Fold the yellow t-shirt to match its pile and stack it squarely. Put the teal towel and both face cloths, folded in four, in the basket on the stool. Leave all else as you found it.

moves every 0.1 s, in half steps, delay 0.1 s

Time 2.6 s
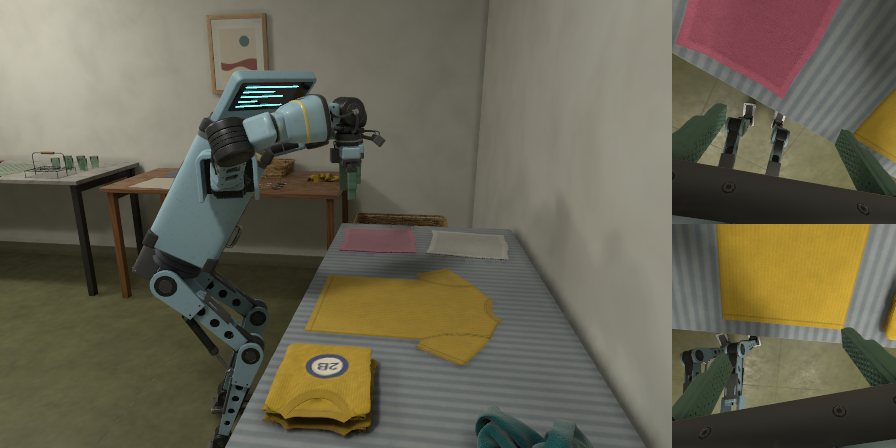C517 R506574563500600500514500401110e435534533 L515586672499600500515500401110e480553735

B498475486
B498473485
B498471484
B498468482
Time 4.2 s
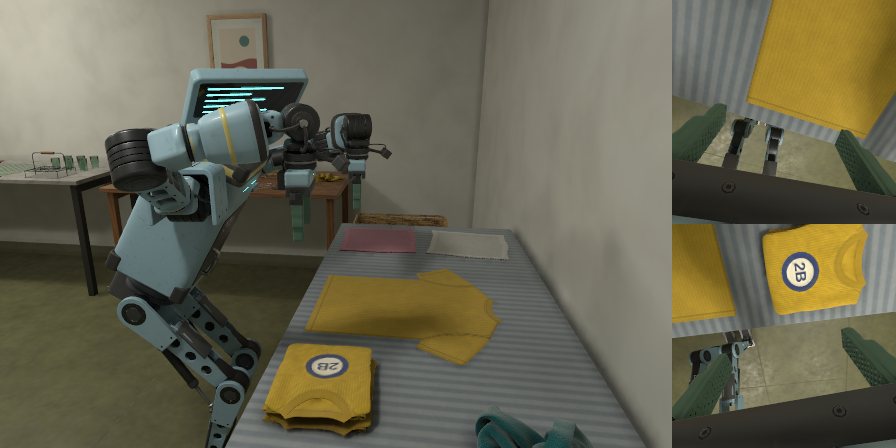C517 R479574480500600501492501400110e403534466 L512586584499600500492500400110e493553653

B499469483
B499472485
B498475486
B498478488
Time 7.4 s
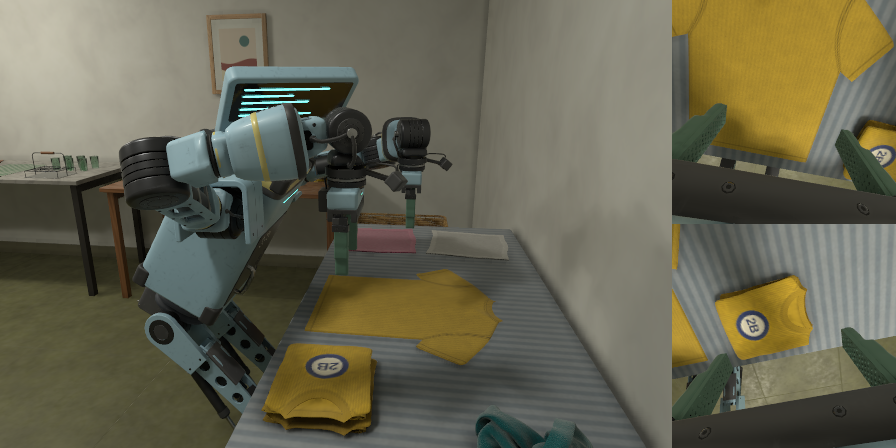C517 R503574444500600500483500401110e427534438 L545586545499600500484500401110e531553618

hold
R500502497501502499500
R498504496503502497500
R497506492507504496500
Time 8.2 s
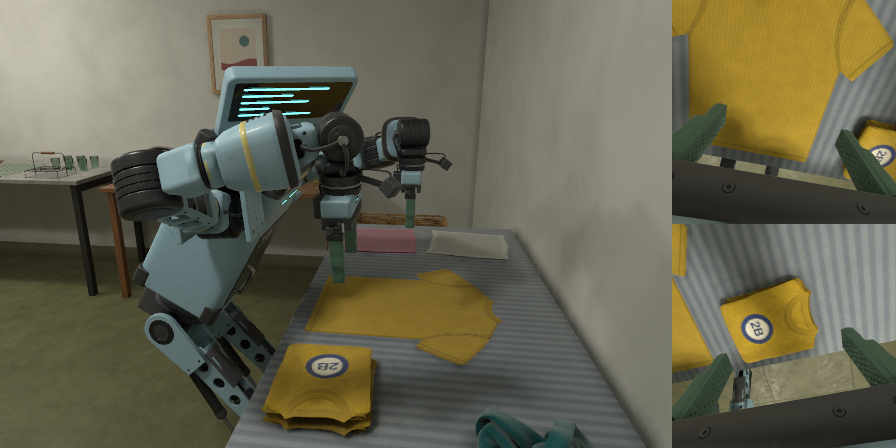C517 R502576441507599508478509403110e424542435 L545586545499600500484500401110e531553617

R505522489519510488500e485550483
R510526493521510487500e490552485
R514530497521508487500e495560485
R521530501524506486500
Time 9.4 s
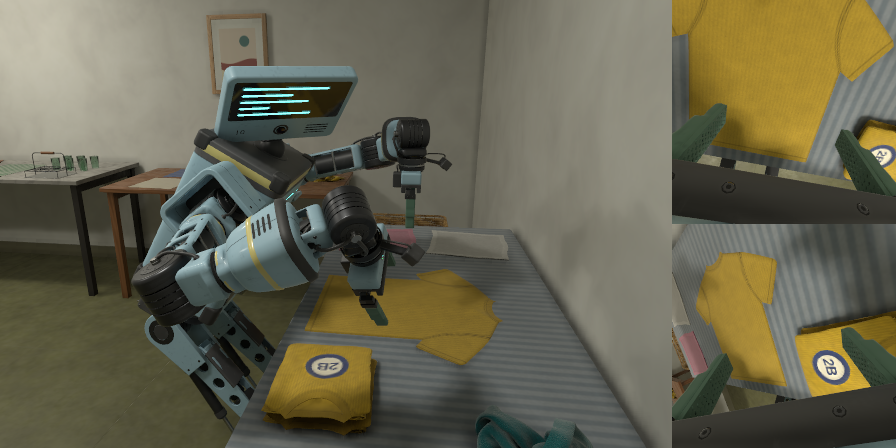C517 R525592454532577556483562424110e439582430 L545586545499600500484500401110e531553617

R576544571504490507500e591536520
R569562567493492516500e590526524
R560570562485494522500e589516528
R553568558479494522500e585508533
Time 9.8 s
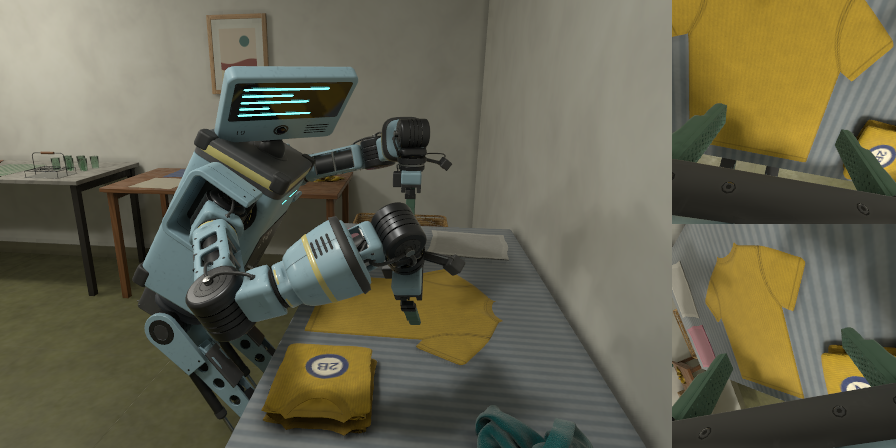C517 R541603469522579558483561423110e459588435 L545586545499600500484500401110e531553617

R550560555475492518500e582500536
R544552552472492515500e579496538
R540542548471494514500e571490539
R537532543469496509500e565484539
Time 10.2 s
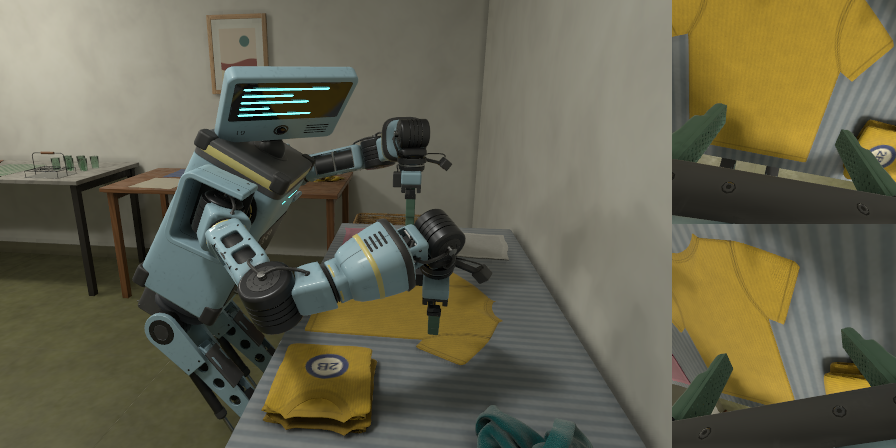C517 R551616481507590542481543412110e477588443 L545586545499600500484500401110e531553617

R534524537468496508500e559480539
R529518530469496507500e551478537
R526512525472496504500e546478535
R523508519475496501500e535482530
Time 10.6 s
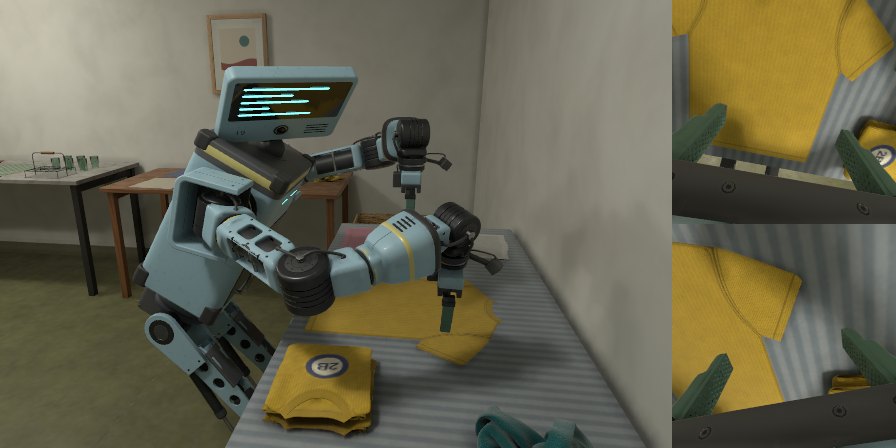C517 R558621489500598520482520404110e489583452 L545586545499600500484500401110e531553617

R519504515477498501500e528484526
R517500511480498501500e526480525
R513500507484498499500
R509498505490500499500
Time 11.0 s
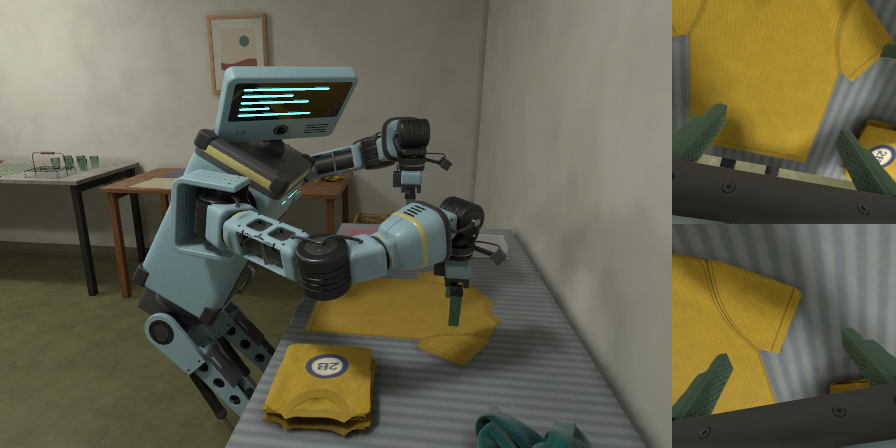C517 R562622492499600504484504401110e494579457 L545586545500600500484500401110e531553617

R503498503494500500500
R501500501
hold
hold
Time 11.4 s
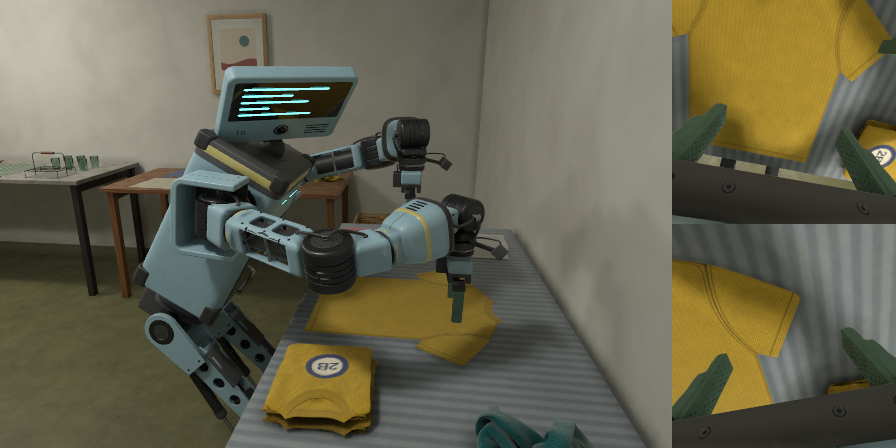C517 R563622492499600500484500401110e495579458 L545586545499600500484500401110e531553617

hold
R500504500499500499496 L479508496500500500496e499490504
R501510499499500499491 L456516492500500500490e497484509
R500514497 L442520489e495476509
R501514499500500500494 L437524488500500500494e496484502
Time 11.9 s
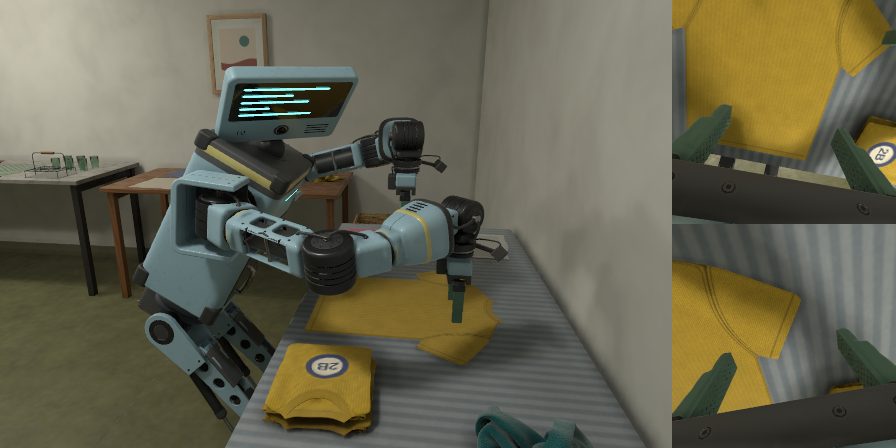C517 R563623492500600500484500401101e495580458 L539588543500600500484500401100e530550619

R500516500 L436530487e497494497
R501516501501500499493 L433534487499500501493e500504492
R501518499 L433538487e501514484
R501518499500500500493 L432542485500500500493
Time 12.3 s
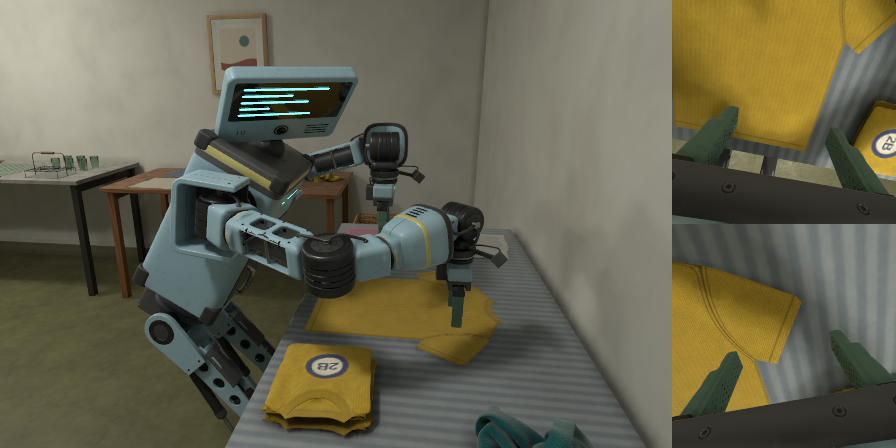C517 R564626492501600500484500401088e495582458 L524595541500600500484500401087e530550617

R501518499 L432546485
R501518501500500500493 L434548485499500501492
R501520501 L437552485
R503520500500500500493 L440554485500500500493
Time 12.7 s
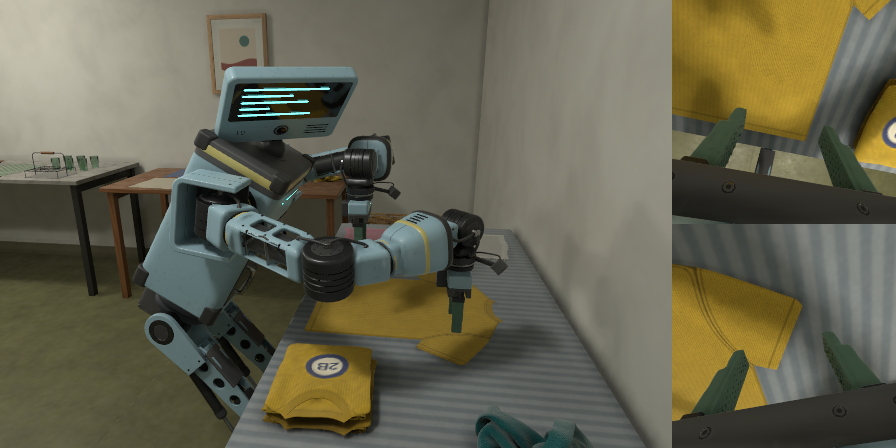C517 R564631492500600500484500401074e495584458 L510605538500600500484500401072e530555612

R501520499 L443554485
R501518499500500500493 L444556486500500500493
R501518499 L449556488
R501518501500500500494 L454556487499502501495
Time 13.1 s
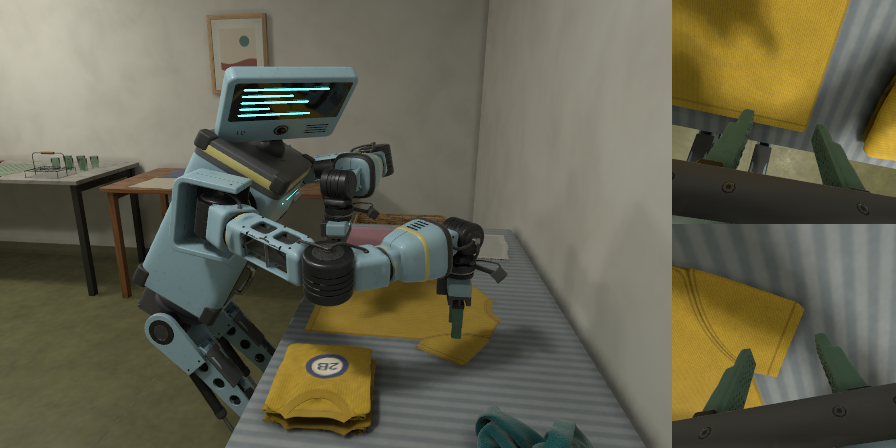C517 R564635492500600500484500401060e495585458 L497618535500600500484500401058e528560605

R501518501 L460558487
R501518499500500500495 L463560487500500500496e489524471
R501516499 L467558488e488532469
R500514500501500499496 L473558488500500500496e491558475
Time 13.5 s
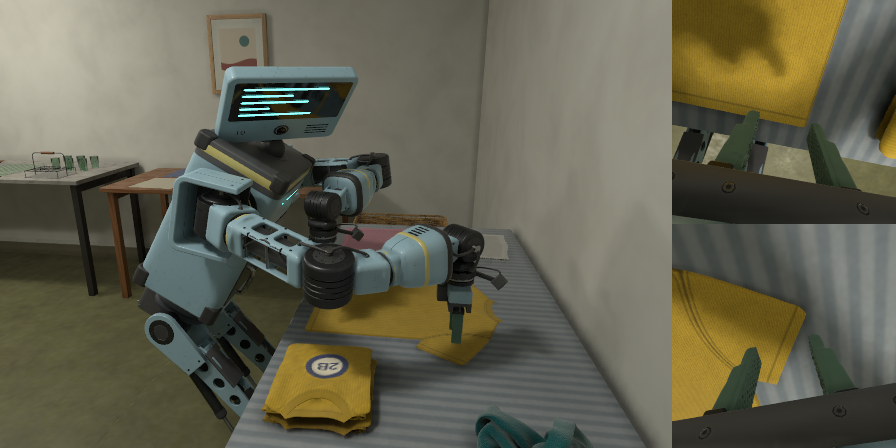C517 R564639492500600500484500401049e494587459 L488630532500600500484500401049e526566598

R500514500 L477554489e494574486
R501512499 L481546491e493566490
L490526493e496536496
hold
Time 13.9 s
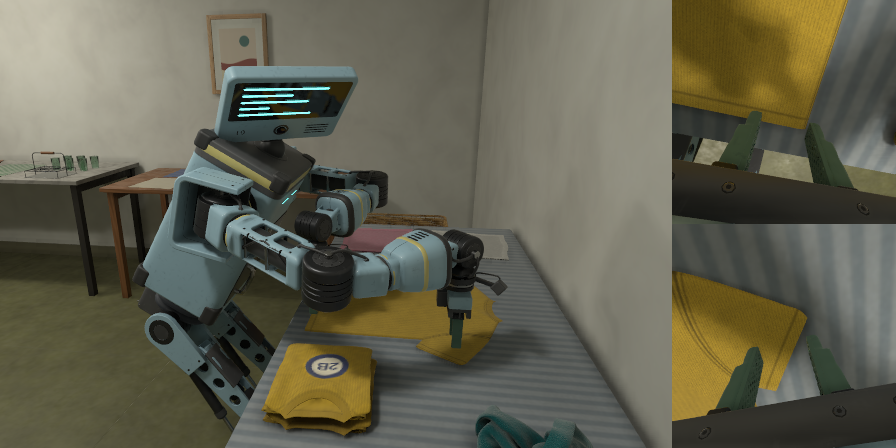C517 R565641492501600501484501401045e494588459 L483641530500600500484500401045e524579595

L500500500
hold
R500502500 L500502500
R501510501 L499510501
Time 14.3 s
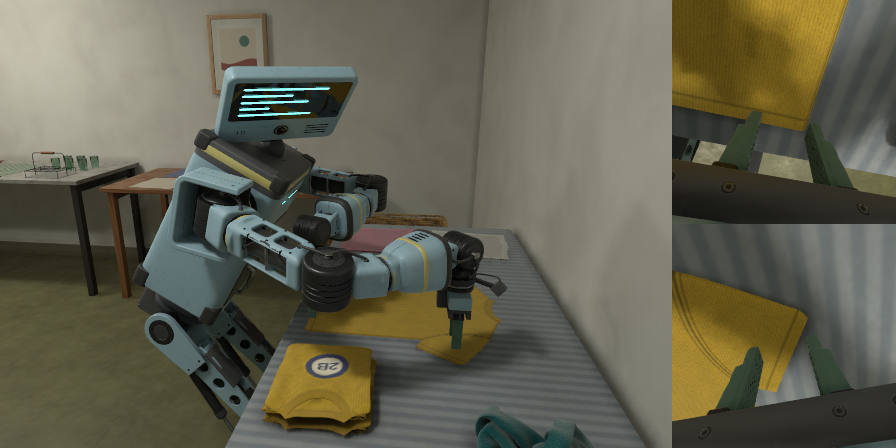C517 R565641492501600501484501401045e494588459 L483642530500600500484500401045e524579595

R503520506 L497518503
R504526507 L497526503
R506528505 L497528503
R504526504 L496526504
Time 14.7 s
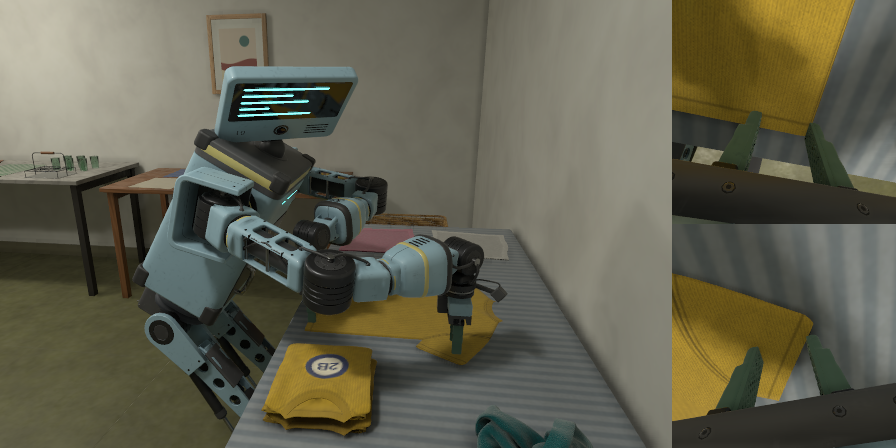C517 R566647493501600501484501401045e495591460 L483647530500600500484500401045e524582595

R503522503 L497522503
R501512501e503498503 L499512501
hold
hold
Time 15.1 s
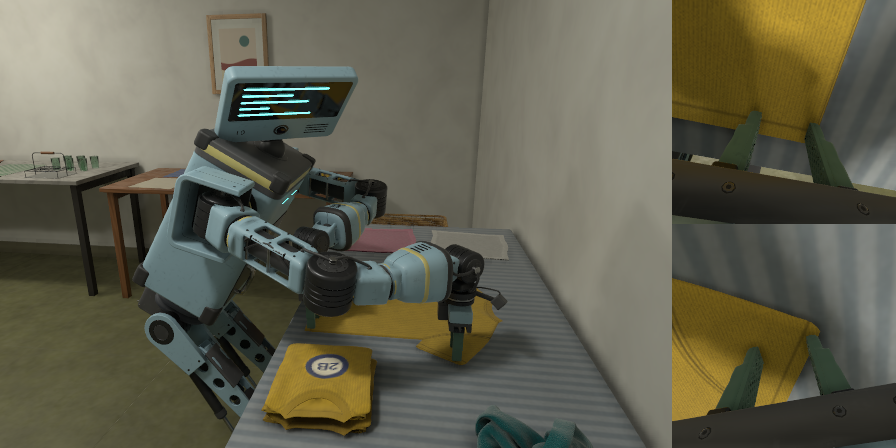C517 R566650493501600500484501401045e495591461 L482650531500600500484500401045e524583595

hold
R500504500 L500504500
R500506500 L500506500
L500504500
hold
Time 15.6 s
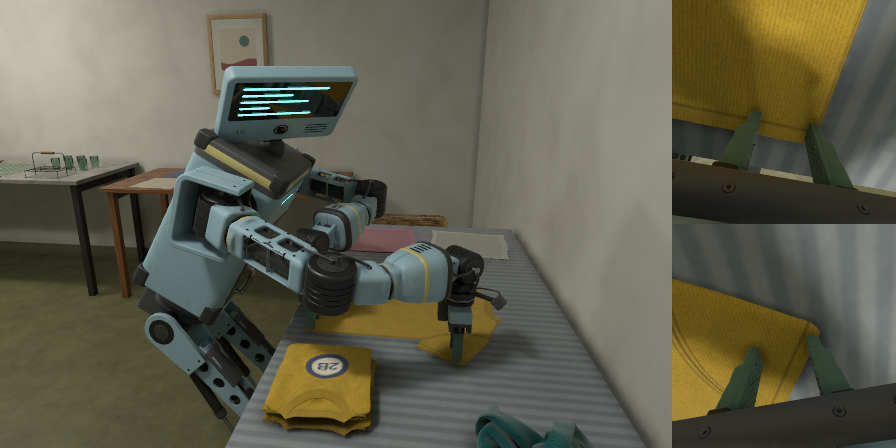C517 R566650493501600501484501401045e495592461 L482650531500600500484500401045e524584595

hold
R501504501 L500502500
R501506501 L500506500
R500504500
hold
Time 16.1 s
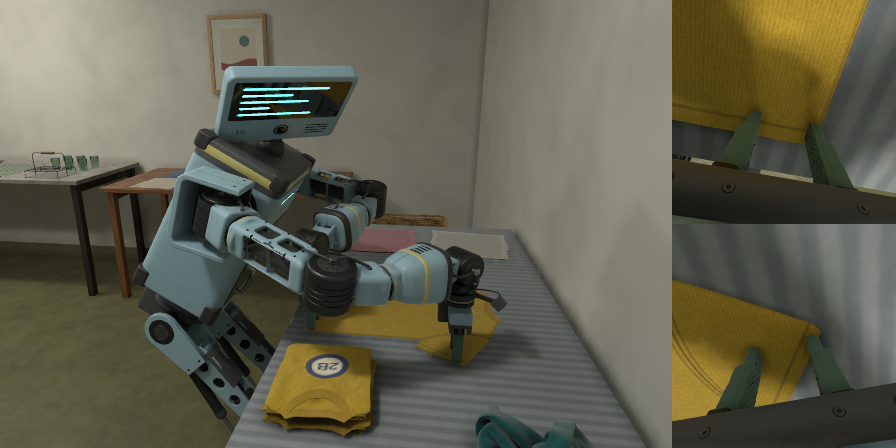C517 R566651493501600500484501401045e495592461 L482651531500600500484500401045e524584595

hold
R500502500 L500504500
R500504500 L500506500
R500504500
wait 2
R500504503500500500494 L500506503500500500494
R502504504500500500490 L502506504500500500490
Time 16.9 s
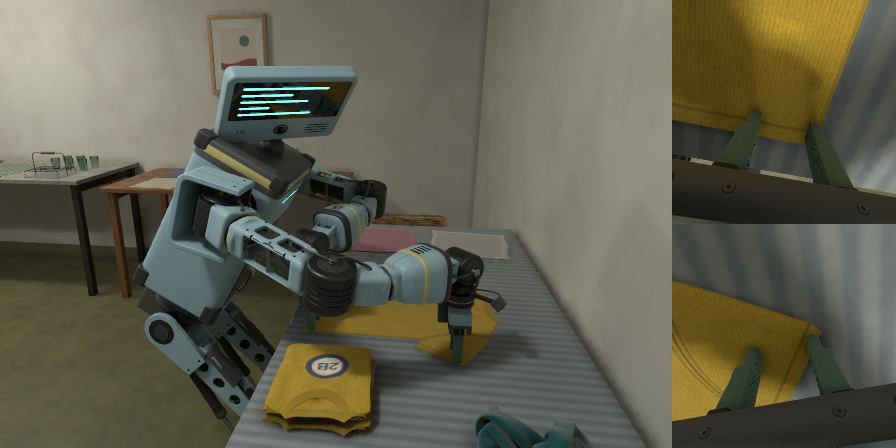C517 R566651493501600500484500401045e495592461 L482651531500600500484500401044e524584595

R500504506 L503506506
R500504506500500500492 L502506507500500500492
R502504507 L502506507
R502504507500500500494 L502506507500500500494
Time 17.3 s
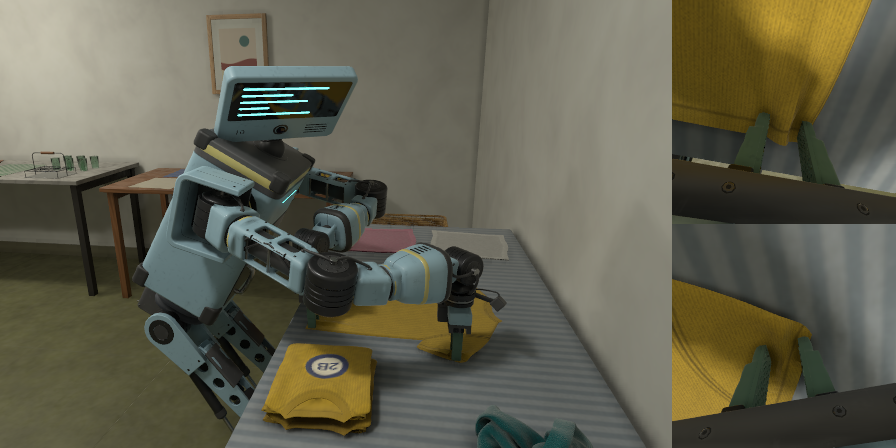C517 R566651494501600500484500401028e496592462 L482651532500600500484500401028e524584596

R500502508 L503506508
R502504507500500500495 L502504507500500500494
R502504507 L503504508
R500502506501500501494 L502504507500500500495
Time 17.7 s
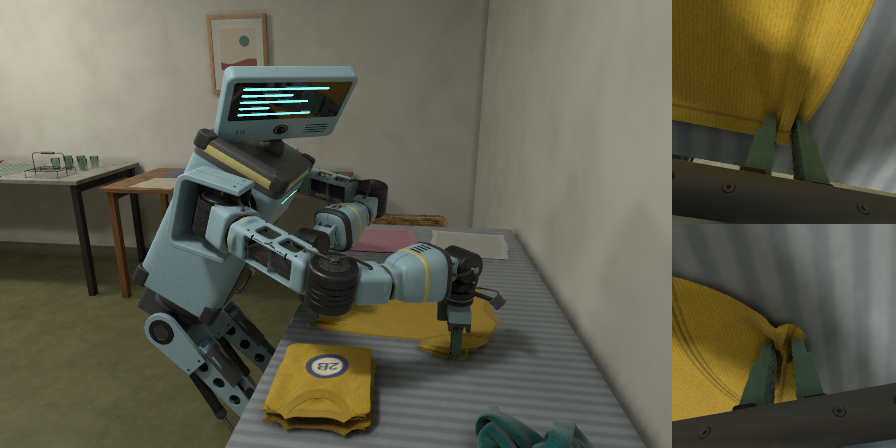C517 R566651496501600500484500401017e496592462 L483651533500600500484500401016e525584597

R500504508 L502504507
R502504507500500500496 L502504507500500500496
R502502507 L502504507
R502504507500500500495 L502504507
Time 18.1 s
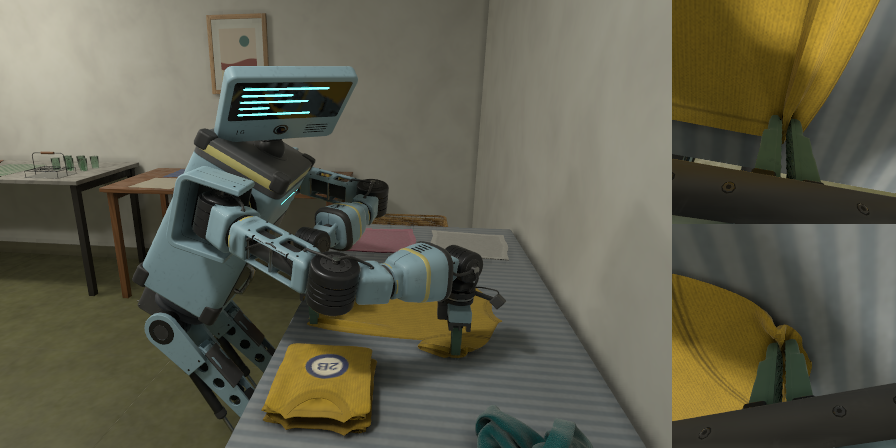C517 R567651497501600500484500401005e497592463 L483651534500600500484500401006e525584598

R502504507 L502504507
R502502507 L503504508
L502504507
hold
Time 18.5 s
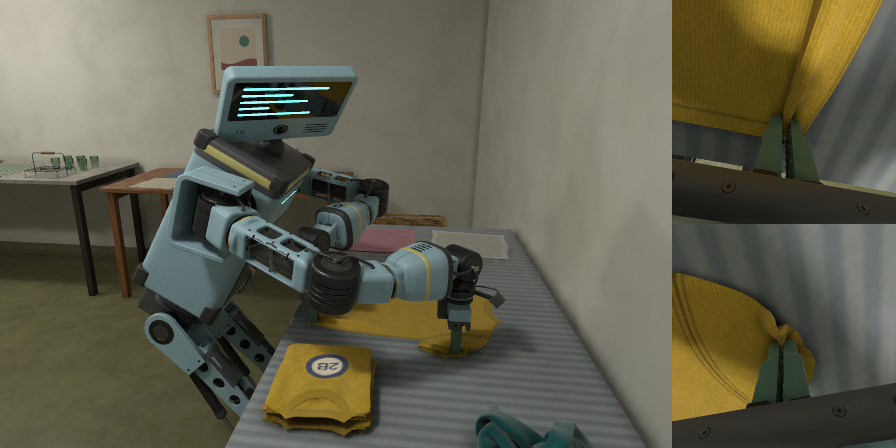C517 R567651498501600500484500401002e497592464 L483651535500600499484499401006e526584599

L500504503500500500495
hold
hold
hold
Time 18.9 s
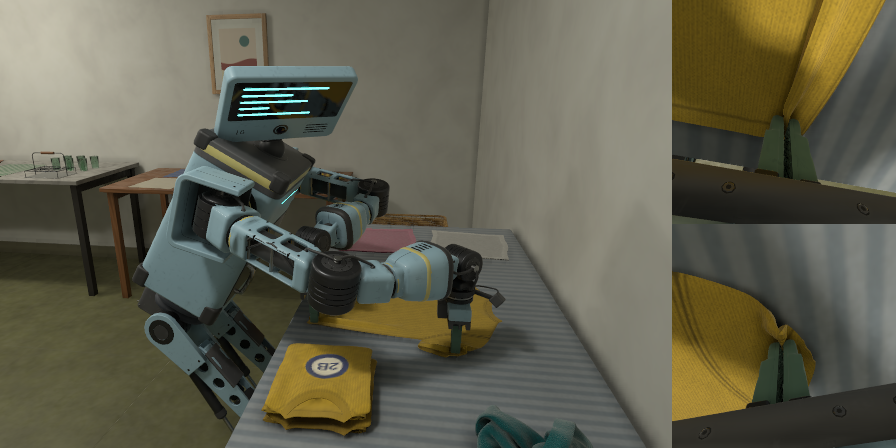C517 R567651498501600500484500401002e497592464 L483651535500600499484499401004e526584600

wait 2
R500484506 L500496503500500500500
R500464511499500501500 L502488504497500500500
R503454514496500502500 L500482506493500502500
R503454517494500500500 L500482506493500502500
